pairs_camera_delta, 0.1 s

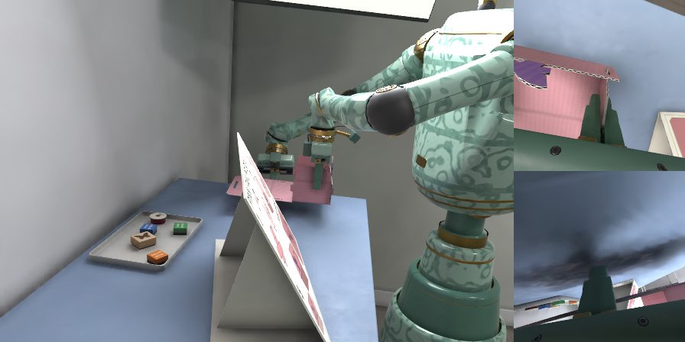R 50 61 1340, -9 85 -52, 99 4 -12, 0. L 160 35 1174, -6 96 29, -12 28 -95, 2. Base. Camera 467, 5 -96 -29

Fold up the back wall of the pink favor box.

R: position x=-6 y=+3 z=+1 rotation rx=-0.6 ry=+1.1 rz=-3.8 grip=+1 | L: position x=-1 y=+15 z=+4 rotation rx=+0.0 ry=+0.3 rz=-0.1 grip=-2 | base forward=+0 left=+0 turn_left=+0.0
